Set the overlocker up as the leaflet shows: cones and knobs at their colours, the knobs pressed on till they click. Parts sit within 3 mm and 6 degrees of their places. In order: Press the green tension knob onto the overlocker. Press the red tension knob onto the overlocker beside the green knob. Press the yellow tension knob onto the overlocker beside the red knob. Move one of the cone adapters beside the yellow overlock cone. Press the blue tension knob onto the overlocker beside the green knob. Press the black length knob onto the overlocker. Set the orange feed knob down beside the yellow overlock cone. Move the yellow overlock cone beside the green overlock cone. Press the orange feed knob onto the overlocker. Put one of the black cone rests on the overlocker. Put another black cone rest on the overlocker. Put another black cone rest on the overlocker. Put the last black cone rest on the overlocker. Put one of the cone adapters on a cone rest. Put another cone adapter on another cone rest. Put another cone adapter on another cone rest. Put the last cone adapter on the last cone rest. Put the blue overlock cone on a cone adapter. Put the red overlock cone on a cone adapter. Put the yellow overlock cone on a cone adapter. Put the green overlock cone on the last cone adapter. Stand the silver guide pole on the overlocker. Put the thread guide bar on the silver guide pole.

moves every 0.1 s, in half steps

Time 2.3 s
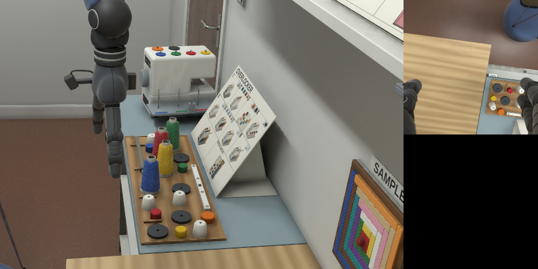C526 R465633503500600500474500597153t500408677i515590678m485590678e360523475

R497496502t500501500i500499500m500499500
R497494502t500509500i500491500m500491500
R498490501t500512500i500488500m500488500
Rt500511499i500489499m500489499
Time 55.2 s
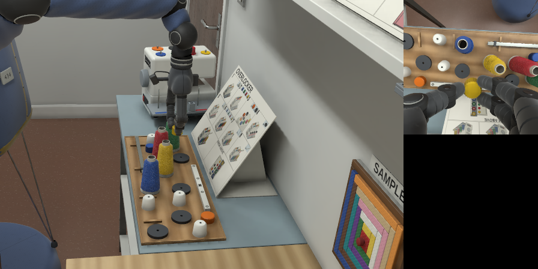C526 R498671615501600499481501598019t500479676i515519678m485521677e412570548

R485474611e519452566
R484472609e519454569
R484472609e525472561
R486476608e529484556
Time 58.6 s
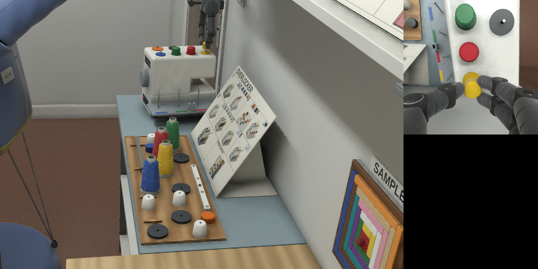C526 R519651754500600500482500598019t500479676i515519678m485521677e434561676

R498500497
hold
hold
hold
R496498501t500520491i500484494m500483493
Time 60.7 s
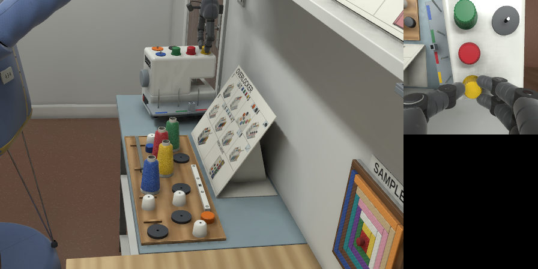C526 R519656753500600500482500598017t500480676i515519677m485521677e437563674

Rt500528486i500478491m500478492
hold
hold
R497498500
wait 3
Rt500519492i500485495m500485495
R498500501t500504498i500496499m500496499
Rt500499500i500501500m500501500
Rt500498500i500502500m500502500
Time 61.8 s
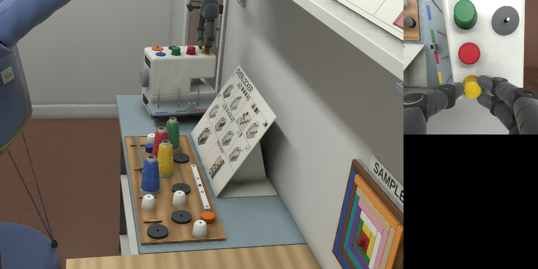C526 R519655754500600500482500598021t500478676i515520678m485522678e436562674

Rt500497500i500503500m500503500
Rt500495500i500506500m500505500
Rt500493500i500509500m500508500
Ri500508500m500505500
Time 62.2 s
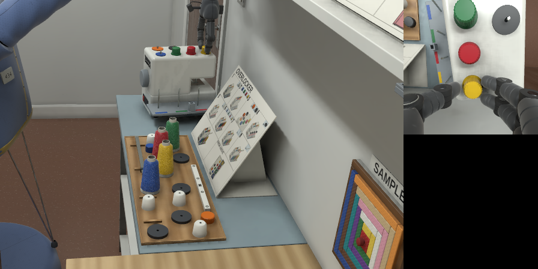C526 R519656754500600500482500598034t500472676i515527678m485529678e436562674

R497498500i500504500m500502500
hold
Ri500499500
hold
R497492500
R496476501
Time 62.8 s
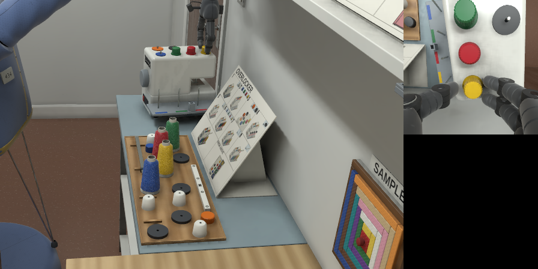C526 R519655753500600500482500598037t500470676i515529678m485530678e436562674

R486460496
R461452482
R434454468500502500500
R413468457500508500500
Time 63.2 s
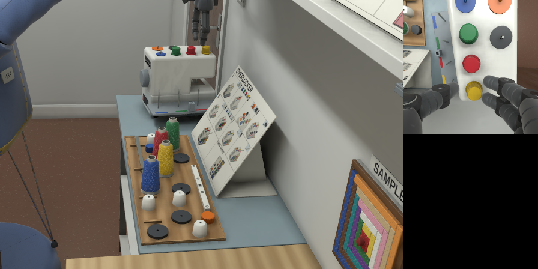C526 R514648751501600500483500598037t500470676i515529678m485530678e432555667

R404484449500514500500e493464401
R405496440498518501500e497474396
R412500430500520503500e494478395
R426506418500522503500e481474395
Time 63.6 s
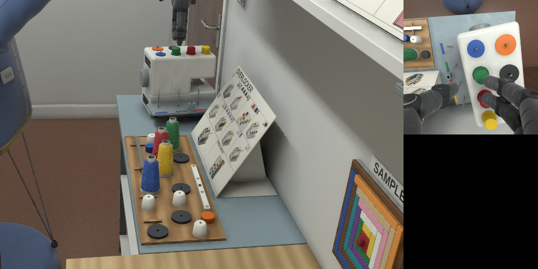C526 R492646738502600500495500600037t500470676i515529678m485530678e430548643

R439508406500524503500e481482395
R451512399500526503500e493496391
R466514395500526503500e499508392
R474516393500526503500e497512396
